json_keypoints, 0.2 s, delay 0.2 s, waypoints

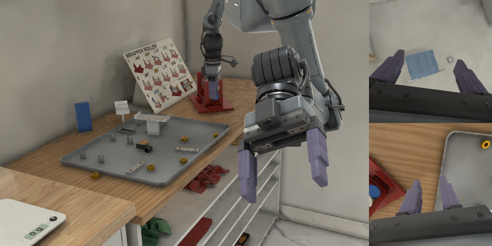R 71 -465 978, 0 0 -100, 31 95 0, 35. L 161 703 1208, 19 82 -54, -77 47 44, 94. Base. Camera 331 1212 1499, -8 -93 -35, -99 10 -4
{"right": {"points": [70.9, -465.8, 1098.0, 62.9, -491.5, 977.9, 79.9, -439.2, 978.1]}, "left": {"points": [137.9, 604.1, 1272.7, 117.2, 729.2, 1233.2, 204.6, 675.9, 1183.1]}, "base": [0.0, 0.0, 0.000]}

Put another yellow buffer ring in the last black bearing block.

{"right": {"points": [84.3, -374.8, 1057.0, 71.4, -398.5, 936.8, 97.9, -350.3, 937.1]}, "left": {"points": [138.0, 604.2, 1272.3, 117.4, 729.4, 1232.7, 204.8, 676.0, 1182.6]}, "base": [0.1, 0.0, 0.000]}
